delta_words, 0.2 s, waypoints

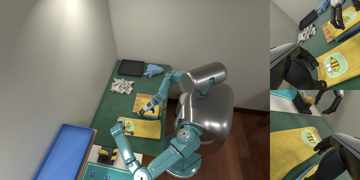R 48 1081 603, 0 100 0, -97 0 -25, 82, tips 15 -2 125, 21 95 125, 4 95 125. L -142 1037 461, 0 100 0, 8 0 -100, 39, tips 15 -20 124, 21 -74 125, 4 -74 126. Base. Camera 1195, -4 78 62, 100 5 0

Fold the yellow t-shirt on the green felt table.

R left 2 down 5 cw 3 open 6t500497500i500504500m500503500 L right 0t500500500i500500500m500500500
